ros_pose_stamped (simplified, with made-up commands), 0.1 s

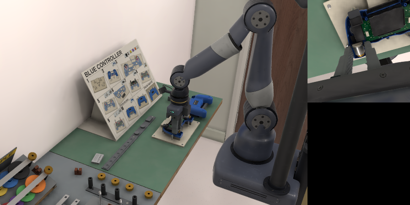R 345 86 53, -1 0 -100, -3 -100 0, 25. Base. Camera -60 1180 858, 36 -78 -51, -90 -44 4
pose: {position: {x: 0.3451, y: 0.0857, z: 0.0534}, orientation: {x: 1.000, y: -0.014, z: -0.004, w: 0.000}}
gripper: {position: 0.0246}
base: {forward: 0.0000, left: 0.0000, turn_left: 0.000}

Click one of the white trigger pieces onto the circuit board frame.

pose: {position: {x: 0.3451, y: 0.0855, z: 0.0565}, orientation: {x: 1.000, y: -0.014, z: -0.004, w: 0.000}}
gripper: {position: 0.0326}
base: {forward: -0.0001, left: 0.0002, turn_left: 0.000}
